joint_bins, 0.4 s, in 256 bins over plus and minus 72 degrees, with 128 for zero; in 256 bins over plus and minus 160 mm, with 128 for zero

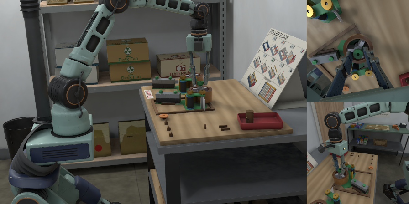R joints -33 32 -16 76 9 74 124, 547 218 119, 1 0 -100, 95 -30 0, 35. Torso joints 219. Base. Camera 160 -1558 614, 10 95 -31, 99 -12 -5

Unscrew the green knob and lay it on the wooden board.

121 130 117 128 135 129 183 64 128 128 128 128
